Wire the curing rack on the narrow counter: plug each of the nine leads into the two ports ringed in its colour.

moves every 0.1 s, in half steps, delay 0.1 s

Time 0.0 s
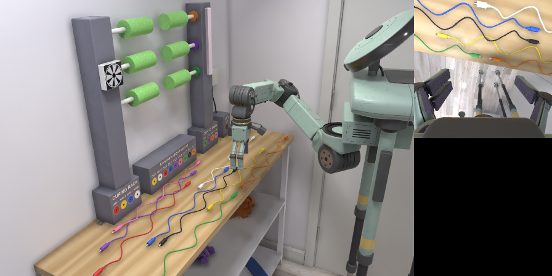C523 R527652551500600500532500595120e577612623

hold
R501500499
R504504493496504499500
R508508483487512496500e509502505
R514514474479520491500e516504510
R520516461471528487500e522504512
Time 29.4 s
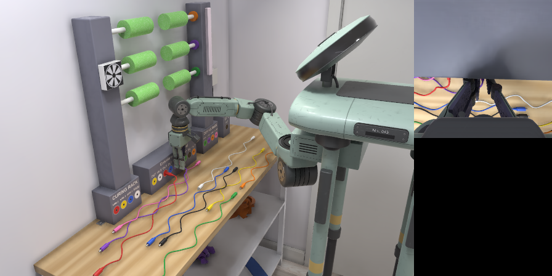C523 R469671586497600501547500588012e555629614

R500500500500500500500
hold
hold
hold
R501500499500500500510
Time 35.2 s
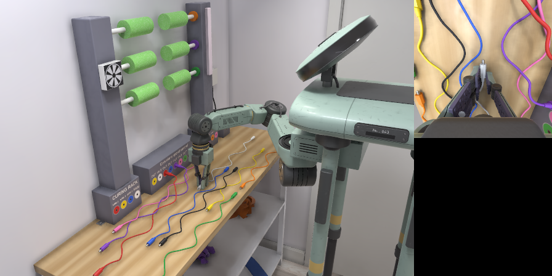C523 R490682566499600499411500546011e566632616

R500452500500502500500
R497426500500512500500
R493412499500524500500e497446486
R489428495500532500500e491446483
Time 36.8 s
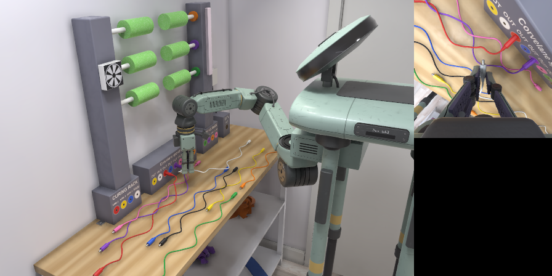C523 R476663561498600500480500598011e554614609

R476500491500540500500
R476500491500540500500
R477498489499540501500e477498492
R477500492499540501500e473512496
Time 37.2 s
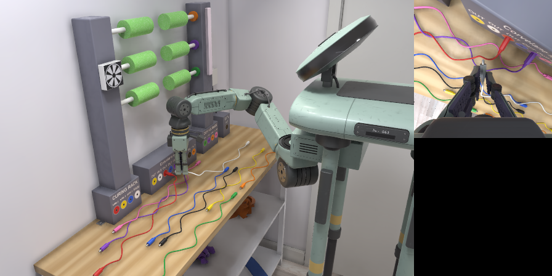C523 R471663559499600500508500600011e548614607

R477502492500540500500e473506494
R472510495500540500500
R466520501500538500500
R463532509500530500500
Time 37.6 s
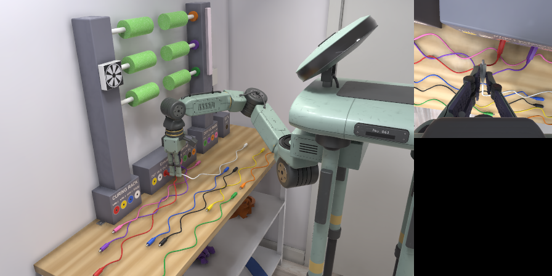C523 R466664557499600500536500593011e543615606

R466538512501520501500
R475532512501512501500
R485518507
R493508504
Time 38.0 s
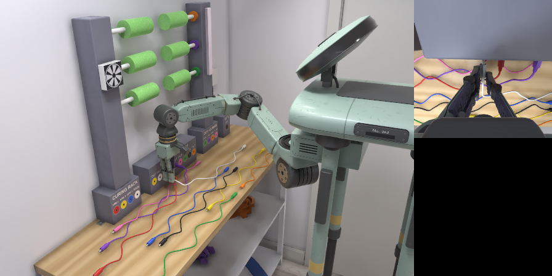C523 R460671560499600501548500588011e539617605

hold
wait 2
R499500501
R494500503
R490500504
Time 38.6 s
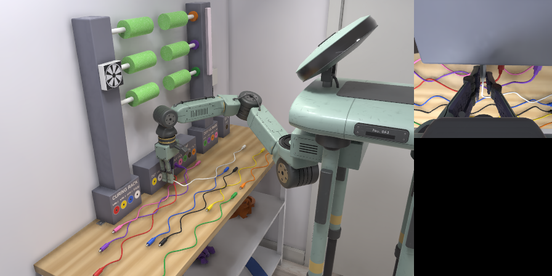C523 R459671560499600501548500588011e538618605

R489500506
R490500504
R492500503
R493500504500500503500
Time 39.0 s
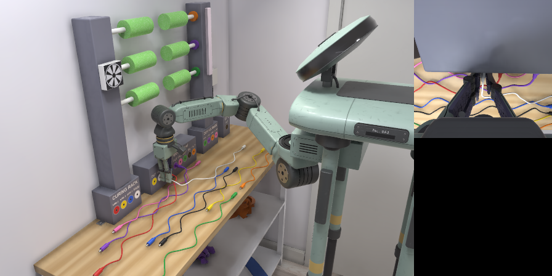C523 R457671561499600501548500588011e537618604

R492502506
R487500507
R487500507
R487500507503502503500e498492496
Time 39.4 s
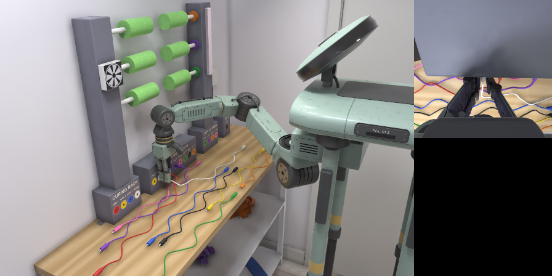C523 R456672562498600500548500588011e536619604

R486500509503500506500e500492497
R486500509
hold
R487500507502502504500
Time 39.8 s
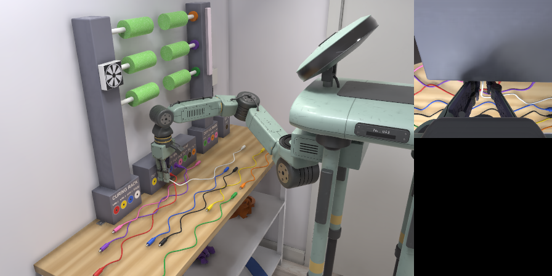C523 R455672562498600501548500588011e536618604

R492500506
R496500504500502503500
R500500500500502500500
R503498500
R504498498500500500500
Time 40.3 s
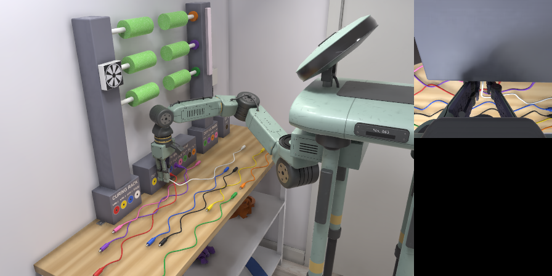C523 R455672562498600501548500588011e536618604

hold
hold
R500500500500500500500
hold
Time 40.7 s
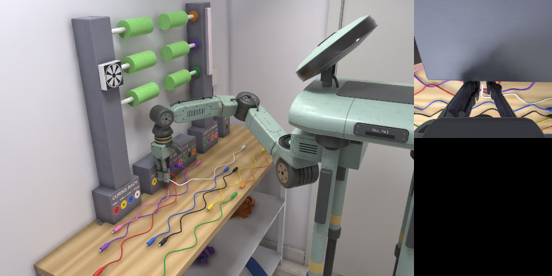C523 R455672562498600501548500588011e536618604

hold
hold
R501500499500500500510
R501500499500500500508
hold
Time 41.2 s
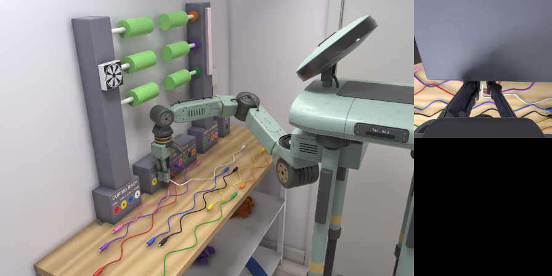C523 R456672562498600501548500588013e536618604

hold
R501498501
R511486494
R524472487499502499500
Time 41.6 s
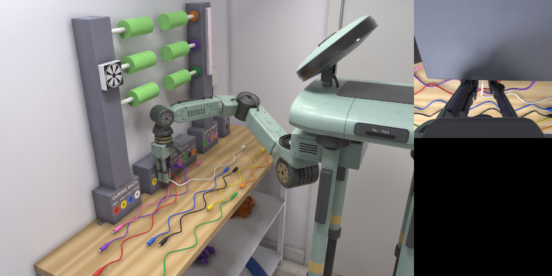C523 R456671562498600501548500588019e536618604

R539462485500512497500
R548458490501522499500e531482505
R550470503500530500500e536500515
R550486517499536499500e543508519
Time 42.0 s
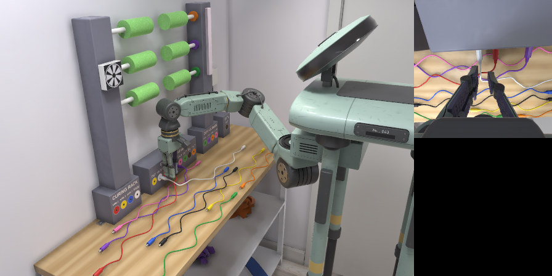C523 R464664560498600501557500582019e541615605

R547498529499540499500
R548502534500540500500
R548502534500538500500
R549502536499538499500
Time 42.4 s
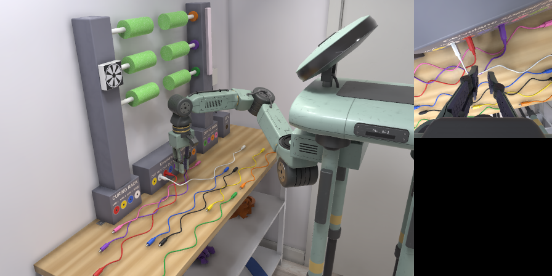C523 R474663565498600501577501564019e551615608

R548502534499538499500
R550502534501540499500e564488503
R550502534501540499500e564486500
R549502536500540500500
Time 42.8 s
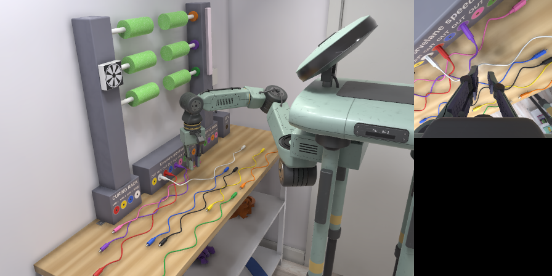C523 R484663572499600502592500540019e564614610

R548502534500538500500e558510506
R548502534500538500500e551526510
R549502533499538499500e552522506
R549502536499540499500
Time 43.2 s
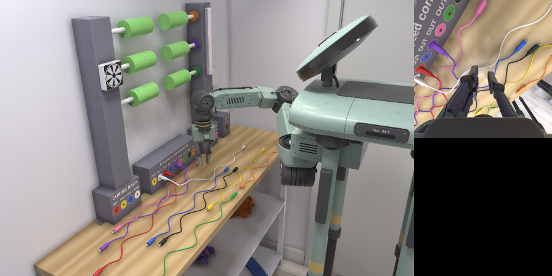C523 R494664579499600501599501514019e576616611

R550504537501540499500
R548502534501538499500
R549502533500538500500
R549502533499538499500
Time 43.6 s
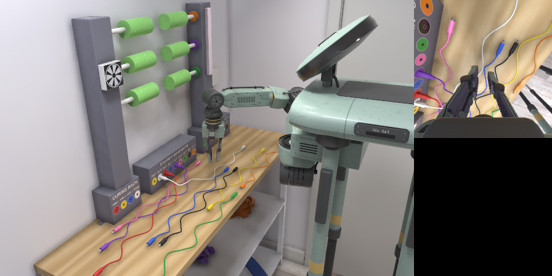C523 R504664587500600502599501486019e589617610

R546510533499540499500
R537518527501538499500
R527530521501532499500
R516534512500522500500e521502492
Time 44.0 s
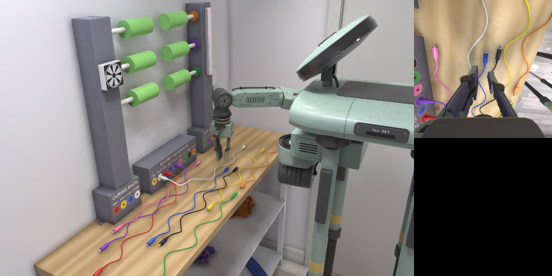C523 R513667593500600502591500459019e600617607

R507528507500512500500
R503518503
R500508500
R500504500
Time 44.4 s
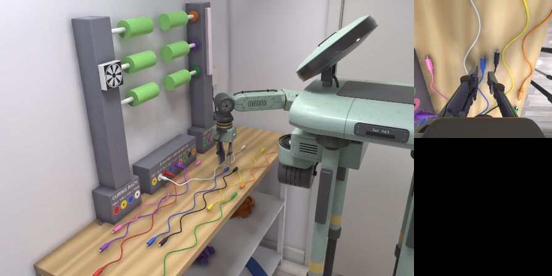C523 R514672594501600501588500453019e603618606

hold
hold
R501516501
R501534501
R501542501
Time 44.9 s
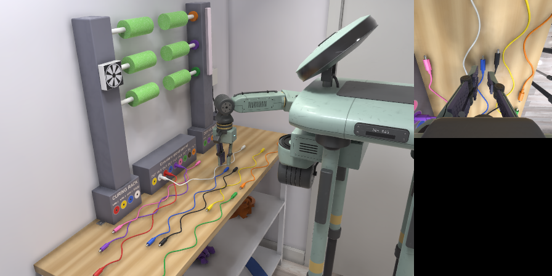C523 R514674594501600502588500453019e603619606

R500538500
R500530500
R500522500
R500512500
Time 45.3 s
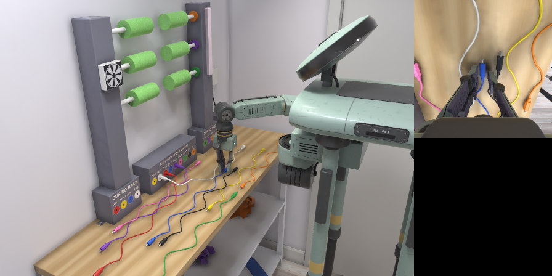C523 R514682594501600501588500453019e603623608

R500504500
R500502500
R500502500500500500481
hold
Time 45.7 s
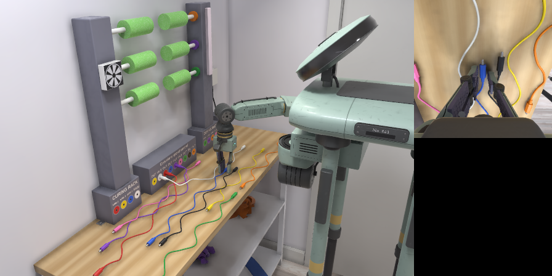C523 R514682594500600502588500453019e603623608

hold
hold
hold
hold
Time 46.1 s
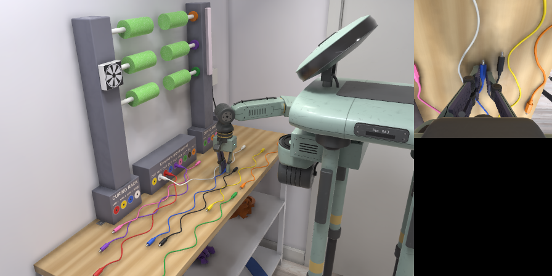C523 R514683594500600502588500453011e603623608

hold
hold
R500478500500498500500
R499452499500496500500
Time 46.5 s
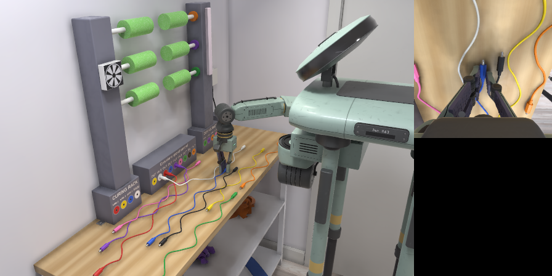C523 R514682594501600501588500453011e603623608

R494424497500488500500e493466490
R489414495500478500500
R478428488500468500500
R470454482499464499500
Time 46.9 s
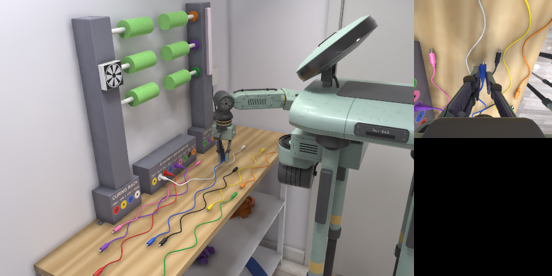C523 R513667593500600502593501463011e602618606

R464480480499460499500
R463494481500462500500
R461500480501460501500
R461500480500462500500
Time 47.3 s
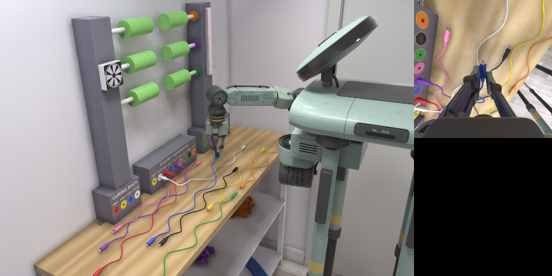C523 R506663590500600501599500489011e593618609

R463500478500462500500e455502510
R461500480500462500500
R463500478501460501500
R461500480500460500500
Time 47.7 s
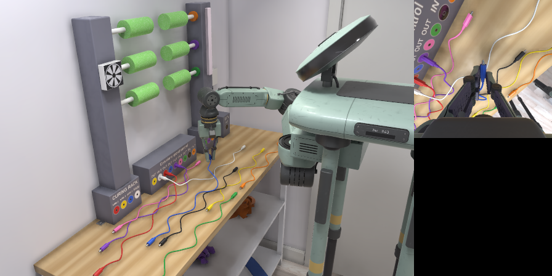C523 R498663585500600502599500517011e584619611

R461500480500462500500
R461500480500462500500
R463500478500460503500
R463500478499460501500e455506501
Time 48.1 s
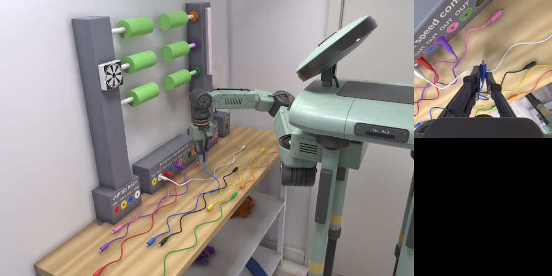C523 R490663581499600502590500543011e573621613

R463500478500462500500
R461500480500462500500
R461500480501460501500
R461502480501462501500
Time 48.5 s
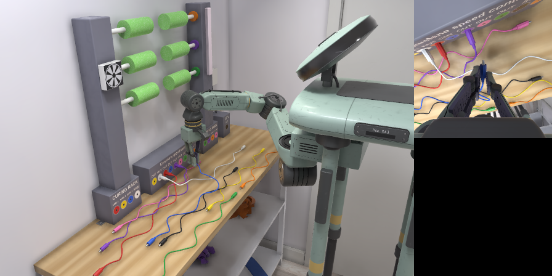C523 R482663577499600501575500567011e564622613

R459510485500462500500
R456520491500462500500
R456532502500470500500
R459538508500478500500e469520498
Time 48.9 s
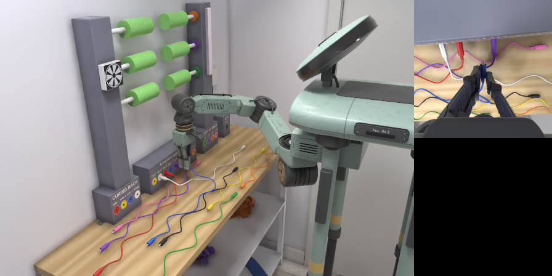C523 R474666574499600501554500584011e554626613

R471532511e484512499
R483520509500496503500
R493508504
R499502501
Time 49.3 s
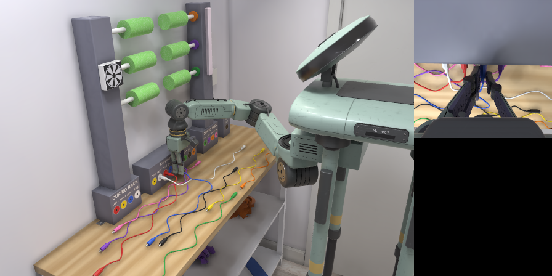C523 R468671576498600500548500588011e550629612

hold
hold
R497500500
R493500502
R490502504500498500500
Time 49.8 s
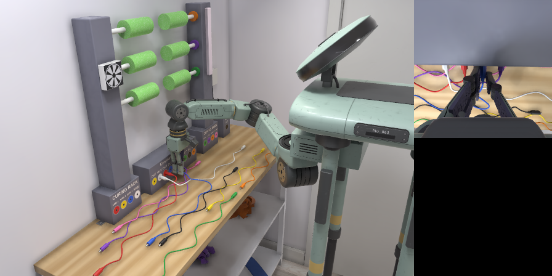C523 R468672576498600501548501588011e550629612

R490500504
R490500504
R492500503
R492500506501500501500
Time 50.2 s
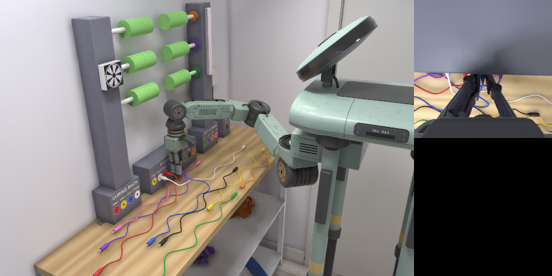C523 R466672577498600500547501588011e548630612

R490500507
R487500507
R487500507
R486500509502500504500
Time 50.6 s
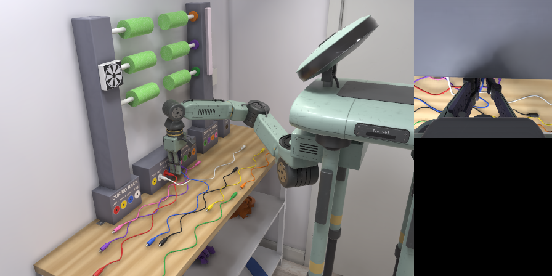C523 R465672577499600501547500588011e547630612

R483502509503500506500
R483502509
hold
hold
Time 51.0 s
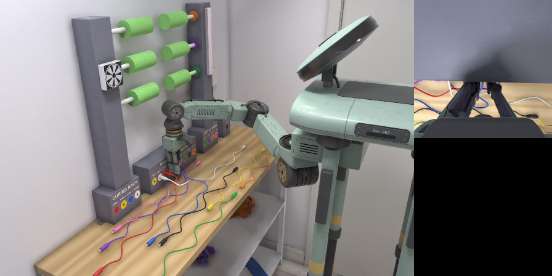C523 R464672578498600501547500588011e547630612

R492500506
R496500502500502503500
R500500500500502500500
R503500497
R504500498500500500500
